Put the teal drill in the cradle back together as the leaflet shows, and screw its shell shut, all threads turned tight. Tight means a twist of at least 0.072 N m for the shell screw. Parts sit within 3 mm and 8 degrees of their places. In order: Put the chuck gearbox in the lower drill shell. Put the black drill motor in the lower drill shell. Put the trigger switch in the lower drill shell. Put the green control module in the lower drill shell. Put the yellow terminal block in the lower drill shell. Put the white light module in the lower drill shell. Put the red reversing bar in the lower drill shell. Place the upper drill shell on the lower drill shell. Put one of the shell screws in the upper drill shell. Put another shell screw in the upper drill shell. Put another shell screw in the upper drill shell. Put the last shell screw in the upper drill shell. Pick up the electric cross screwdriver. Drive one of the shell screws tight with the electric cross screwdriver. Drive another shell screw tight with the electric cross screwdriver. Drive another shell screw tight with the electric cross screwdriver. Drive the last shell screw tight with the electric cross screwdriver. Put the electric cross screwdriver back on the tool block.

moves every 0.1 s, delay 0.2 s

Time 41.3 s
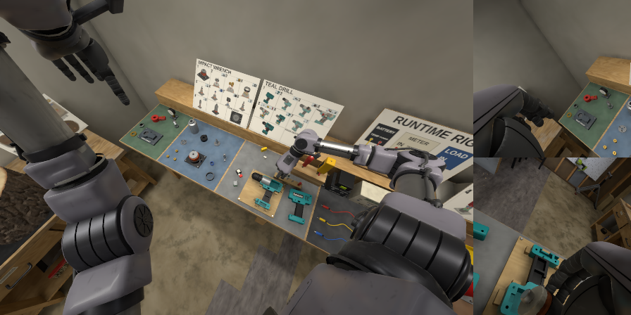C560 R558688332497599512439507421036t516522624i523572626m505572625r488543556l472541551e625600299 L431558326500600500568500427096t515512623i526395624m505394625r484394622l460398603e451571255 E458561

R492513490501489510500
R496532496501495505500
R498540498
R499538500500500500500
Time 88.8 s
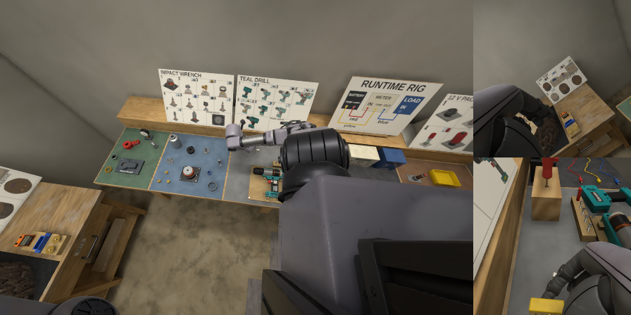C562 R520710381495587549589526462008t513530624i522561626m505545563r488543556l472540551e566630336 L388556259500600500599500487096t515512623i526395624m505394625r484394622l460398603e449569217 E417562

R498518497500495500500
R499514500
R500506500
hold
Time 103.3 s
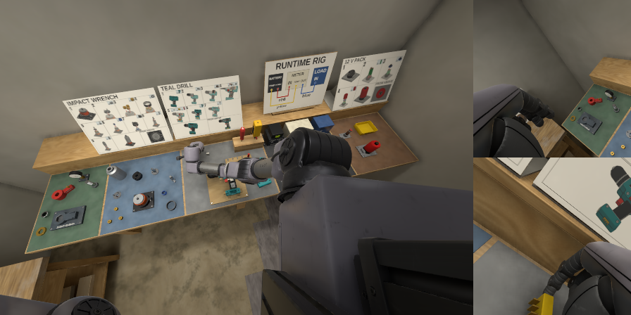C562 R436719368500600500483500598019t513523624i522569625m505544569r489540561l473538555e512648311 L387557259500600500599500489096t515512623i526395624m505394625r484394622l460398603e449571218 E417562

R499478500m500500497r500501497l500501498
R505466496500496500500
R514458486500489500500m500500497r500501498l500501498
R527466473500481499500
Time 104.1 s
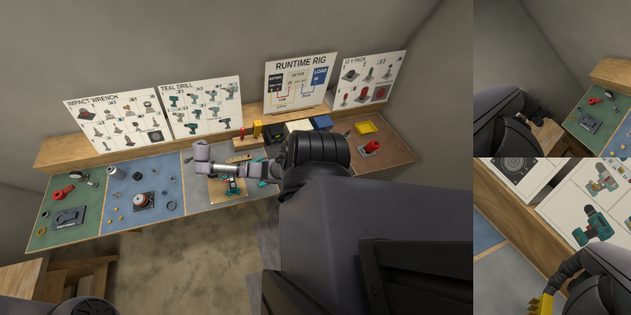C562 R451700353500600501447499585019t514523624i522569625m505544563r488541557l472539552e544651312 L387557259500600500599500489096t515512623i526395624m505394625r484394622l460398603e449571218 E417562

R545501453499467500500
R545501453499467500500
R544501455498468500500
R543502456498469500500
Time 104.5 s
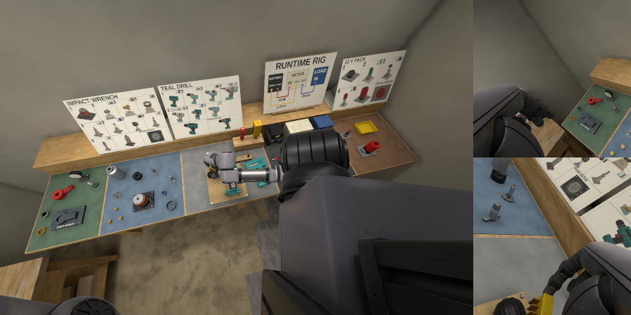C562 R468700336500600501417499556019t514523624i522569625m505545563r488542556l472540551e566647310 L387557259500600500599500489096t515512623i526395624m505394625r484394622l460398603e449571218 E417562

R544502456499469500500
R537505461499473500500t505522494i498478493r500501500
R531509468499477500500
R520514479499485500500
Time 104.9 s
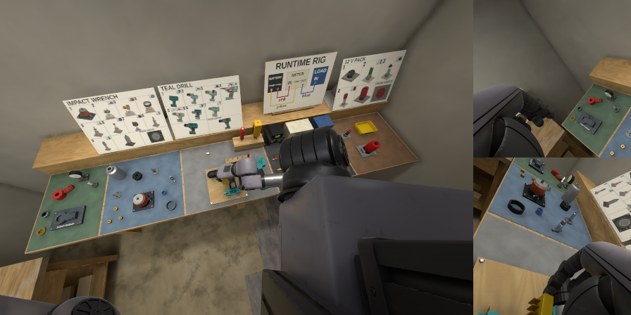C562 R486700317500600501401500513019t514523624i522569625m505545563r488542556l472540551e587636305 L387557259500600500599500489096t515512623i526395624m505394625r484394622l460398603e449571218 E417562

R510517491499493500500
R503515498
R500507500
R500502500499500499500
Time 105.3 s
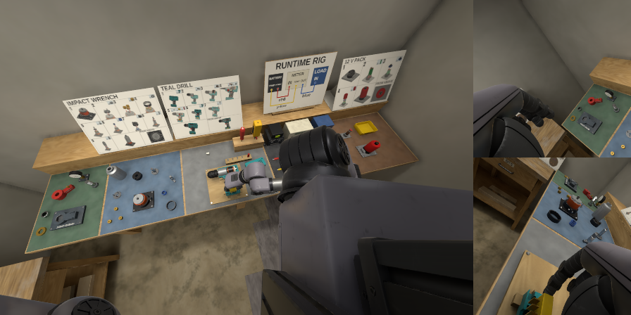C562 R494706310499600501400499495019t514523624i522569626m505545563r488543556l472540551e594632300 L387557259500600500599500489096t515512623i526395624m505394625r484394622l460398603e449571218 E417562

hold
hold
R500501500
R501502500500502501500
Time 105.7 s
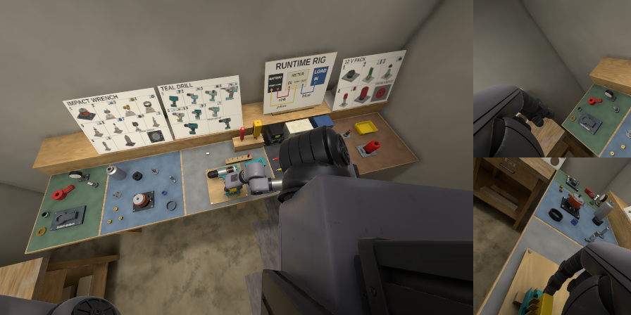C562 R494707310500600500400500495019t514523624i522569626m505545563r488543556l472540551e593632300 L387557259500600500599500489096t515512623i526395624m505394625r484394622l460398603e449571218 E417562

R501503500
R501504499
R500504500
R500505500
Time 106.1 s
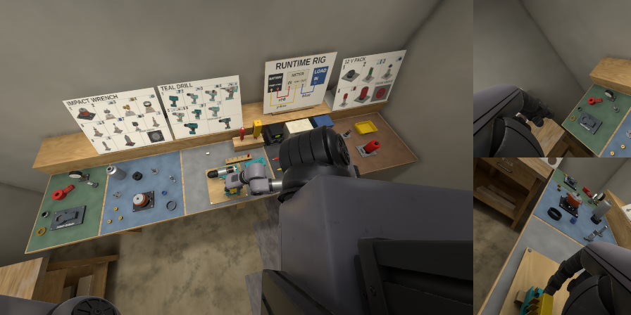C562 R494708310499600500400499497019t514523624i522569626m505545563r488543556l472540551e593632299 L387557259500600500599500489096t515512623i526395624m505394625r484394622l460398603e449571218 E417562

R500505500
R500505500
R500505500
R500505500
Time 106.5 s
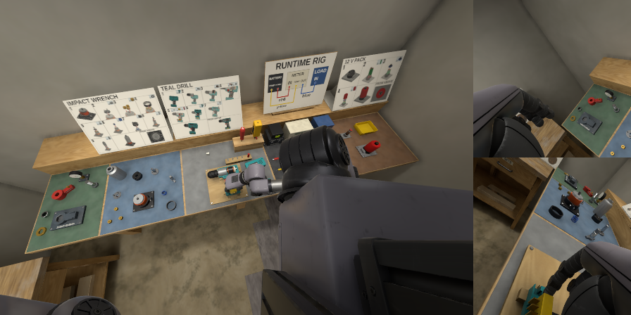C562 R494710310499600500400499497019t514523624i522569626m505545563r488543556l472540551e593633298 L387557259500600500599500489096t515512623i526395624m505394625r484394622l460398603e449571218 E417562

R500505500
R500505500t505522494
hold
R500501500
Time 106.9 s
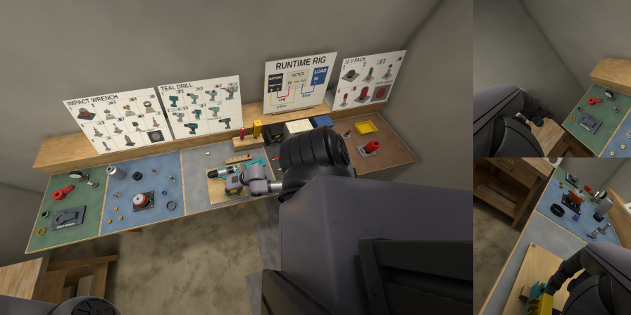C562 R494713310499600500400499497019t514523624i522569626m505545563r488543556l472540551e592634298 L387557259500600500599500489096t515512623i526395624m505394625r484394622l460398603e449571218 E417562

R500501500
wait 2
Rt502511498i499489497
Rt500501500i500499500
Rt500499500i500501500
hold
Rt500499500i500501500
hold
Rt500496500i500504500
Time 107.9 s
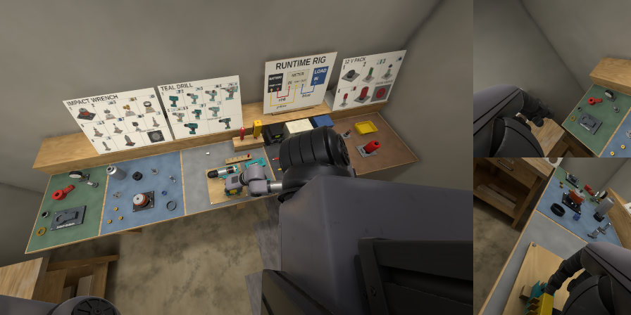C562 R494713310499600500400499497023t515521624i523571626m505545563r488543556l472540551e592634297 L387557259500600500599500489096t515512623i526395624m505394625r484394622l460398603e449571218 E417562

Rt501496500
Ri501504500
Rt500499500i500503500
hold
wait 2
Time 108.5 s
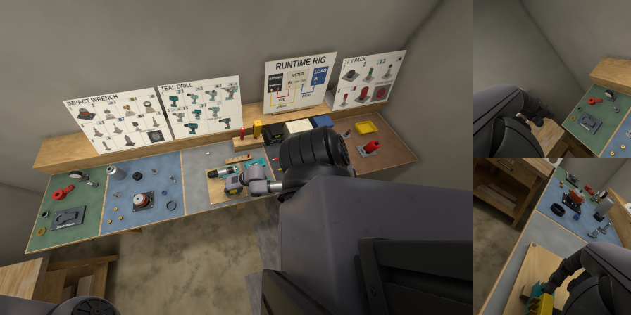C562 R494713310499600500400499497029t515517624i523576626m505545563r488543556l472540551e592634297 L387557259500600500599500489096t515512623i526395624m505394625r484394622l460398603e449571218 E417562

R500485500t500502500i500499500m500499512r500497510l501498508
R498471504501499500500t500506500i499495500
R489469520502491501500t500509500i499491500
R479476537503483502500t500507500
R473487549504478503500t500508498i499492498m500500499r500500499
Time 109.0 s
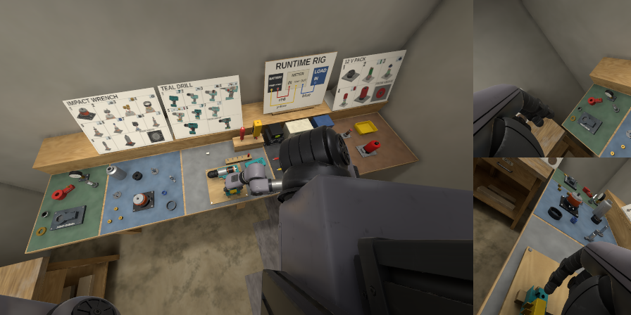C562 R494707311499600500400499496026t515519624i523575626m505543572r489540563l473538557e593632300 L387557259500600500599500489096t515512623i526395624m505394625r484394622l460398603e449571218 E417562

R471497553504475503500t500499500i500499500m500500499r500500501
R472502551504476504500t500501500i500498500
R474502549504478504500t500501500i500498500r500500501
R477503545503480504500t501511498i499489497m500500498r500500497l500500498
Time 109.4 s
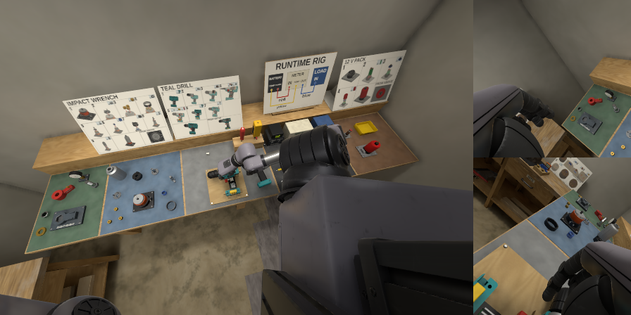C562 R483701329495600505406497466012t515528623i522566625m505544574r489540565l473538559e582621338 L387557259500600500599500489096t515512623i526395624m505394625r484394622l460398603e449571218 E417562

R477503545502480504500t500501500i500499500m500500501r500500499l500500501
R476502544502480504500t500502500i500498500m500500501l500500501
R475502547502478505500t499496502i500505502r500500502
R474502548501478505500t500503500i500497500r500500501l500500499
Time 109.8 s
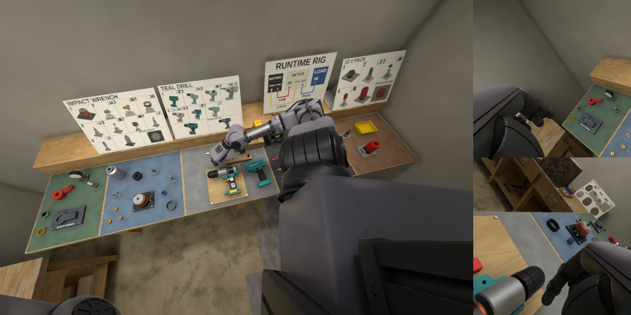C562 R472703350487599507422494438005t516532623i522560624m505544573r489540564l473538558e563612356 L387557259500600500599500489096t515512623i526395624m505394625r484394622l460398603e449571218 E417562

R476501543500480505500t500498501i500502501l500499500
R480502535501483504500i500502500
R487504526501487502500l500500501
R491505517501492501500
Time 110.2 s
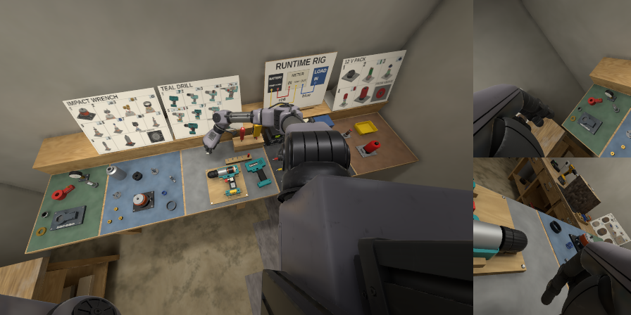C562 R460703370477597504445490417007t515531624i522561625m505544574r489540566l473538559e544620355 L387557259500600500599500489096t515512623i526395624m505394625r484394622l460398603e449571218 E417562

R496504508501496500500
hold
hold
hold
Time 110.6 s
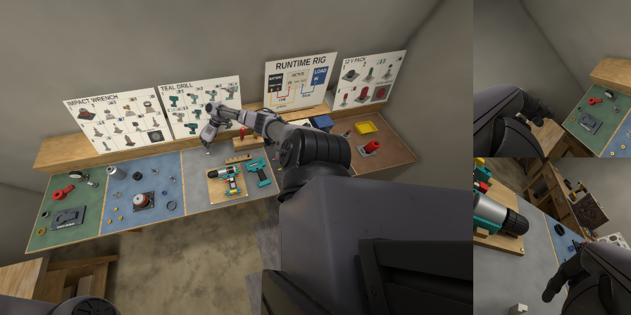C562 R455704378474597501458489410011t515528625i522565625m505544574r489540566l473537560e528624352 L387557259500600500599500489096t515512623i526395624m505394625r484394622l460398603e449571218 E417562

R497510495500500500500
R495520490
R494523487
R495521490
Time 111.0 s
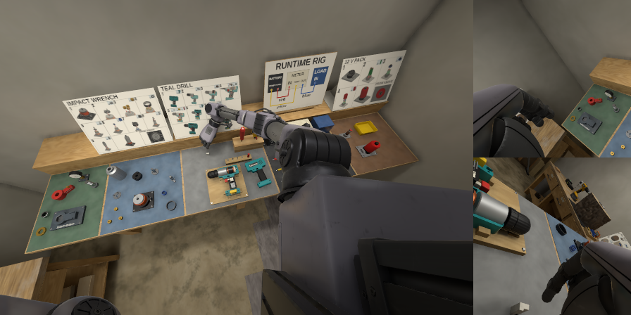C562 R455706377474597501458490410011t515528625i522565625m505544574r489540566l473538560e527625351 L387557259500600500599500489096t515512623i526395624m505394625r484394622l460398603e449571218 E417562

R496519493
R498517496500501500500
R499513499
R500510500
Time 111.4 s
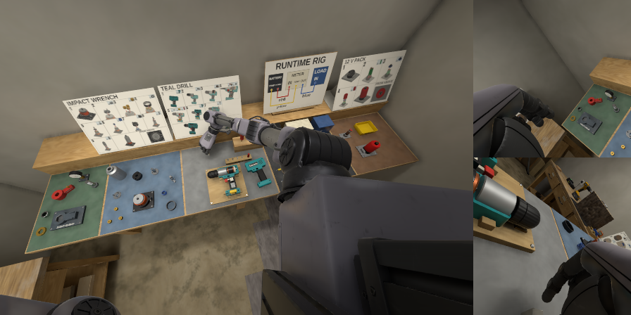C562 R453716373474597500458489410011t515528625i522565625m505544574r489540566l473538560e519629346 L387557259500600500599500489096t515512623i526395624m505394625r484394622l460398603e449571218 E417562

R500505500
hold
hold
Rt500505500i500498501
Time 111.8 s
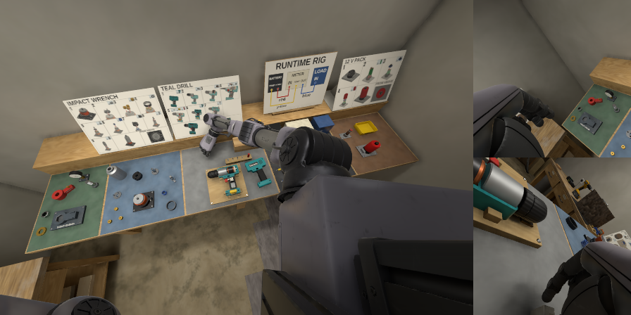C562 R453720372474597501457489410011t515528625i522565625m505544574r489540566l473538560e514629344 L387557259500600500599500489096t515512623i526395624m505394625r484394622l460398603e449571218 E417562

Rt500507500i500496501
Ri500495500
Rt500506499i499493499
Rt500505500i499493500
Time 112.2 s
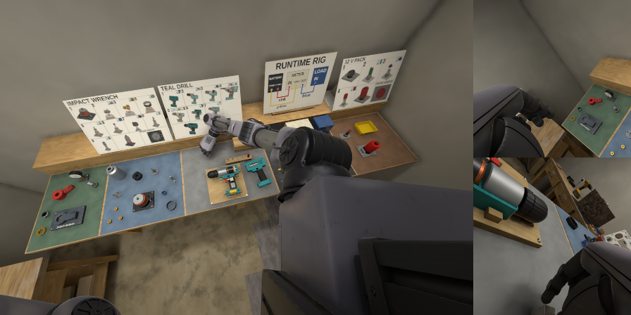C562 R453720372474597501457489410004t515534625i522561626m505544574r489540566l473538560e514629344 L387557259500600500599500489096t515512623i526395624m505394625r484394622l460398603e449571218 E417562

Rt500505500
Rt501504499i500496498l500500499
Rt501510496i499490495m500500497r500500498l500500498
Rt502516493i499484492r500500497l500500497
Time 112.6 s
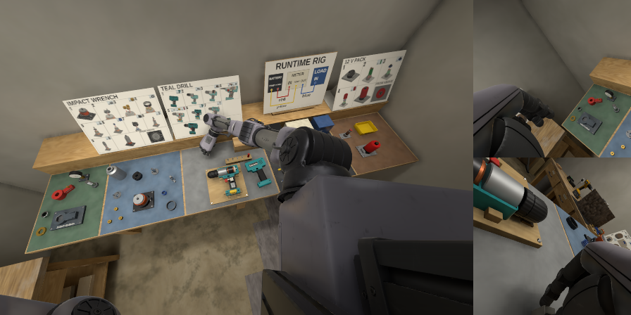C562 R453720372474597501457489410000t515536625i521558627m505544574r489540566l473538560e514629344 L387557259500600500599500489096t515512623i526395624m505394625r484394622l460398603e449571218 E417562

Rt502516493m500500497
Rt503517494i498484493m500500497r500500497l500500498
Rm500500497r500500497l500500498
Rt505516495m500500497l500500498
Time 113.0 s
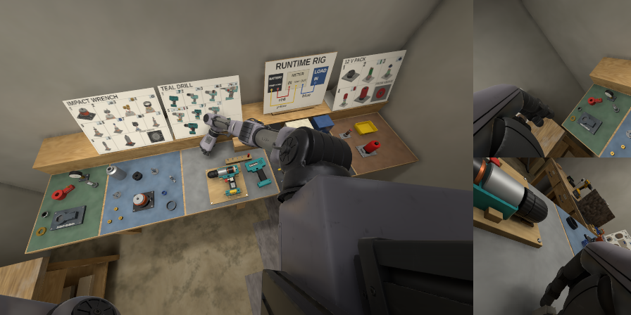C562 R453720372474597501457489410000t513538623i521557625m505544571r489540563l473538557e514629344 L387557259500600500599500489096t515512623i526395624m505394625r484394622l460398603e449571218 E417562

Rm500500497r500500497l500500498
hold
R500493501t505516494m500500497r500501497l500501498
R500480501
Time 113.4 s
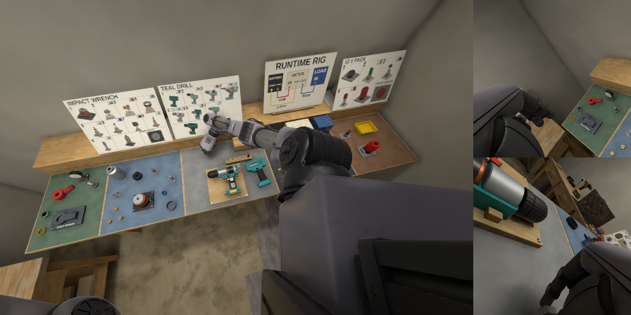C562 R453720372474597501457489410000t513538624i521557625m505544567r489540560l473538555e514629344 L387557259500600500599500489096t515512623i526395624m505394625r484394622l460398603e449571218 E417562

R503468497500499500500m500500497r500501498l500501498
R507462487500498500500
R512465474500497500500
R519477459499495500500t505516494m500501499r500501499l500501499
